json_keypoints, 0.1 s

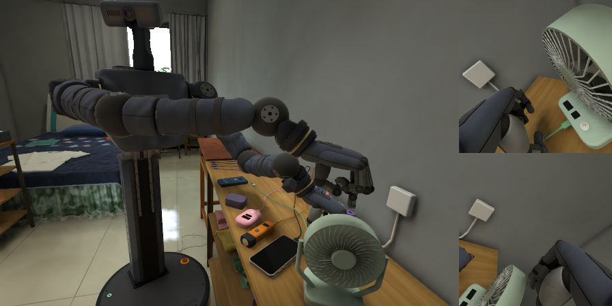R 751 150 241, 31 14 -94, 74 59 33, 0, tips 21 44 80, 17 48 125, 7 44 74, -10 40 66, -21 35 61. L 680 249 70, 19 -1 -98, -82 -55 -16, 21, tips 17 -22 107, 17 -72 107, 7 -44 74, -10 -41 66, -22 -39 60. Base. Camera 922 -268 442, -77 58 -28, 60 80 3
{"right": {"points": [714.1, 132.5, 354.2, 743.7, 143.7, 238.1, 758.4, 155.5, 244.7], "thumb": [21.4, 44.3, 80.4], "index": [17.1, 48.0, 124.6], "middle": [6.6, 44.0, 73.9], "ring": [-10.3, 40.1, 66.3], "little": [-20.9, 34.6, 61.1]}, "left": {"points": [656.8, 249.7, 187.9, 663.4, 237.3, 67.0, 696.7, 259.7, 73.3], "thumb": [16.9, -22.1, 106.5], "index": [16.8, -71.5, 107.5], "middle": [6.6, -44.0, 73.9], "ring": [-9.9, -40.6, 65.6], "little": [-21.6, -39.0, 59.9]}, "base": [0.0, 0.0, 0.000]}

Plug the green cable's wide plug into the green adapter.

{"right": {"points": [714.0, 131.8, 353.4, 743.8, 143.0, 237.2, 758.5, 154.8, 243.9], "thumb": [21.3, 44.4, 80.3], "index": [17.6, 48.4, 124.4], "middle": [6.6, 44.0, 73.8], "ring": [-10.4, 40.1, 66.3], "little": [-20.7, 34.5, 61.0]}, "left": {"points": [654.2, 253.3, 196.0, 660.2, 240.8, 75.0, 693.9, 263.4, 81.4], "thumb": [16.7, -21.8, 106.6], "index": [16.8, -71.4, 107.4], "middle": [6.6, -44.0, 74.0], "ring": [-10.1, -40.6, 65.3], "little": [-21.1, -38.9, 59.2]}, "base": [-0.1, 0.0, 0.000]}
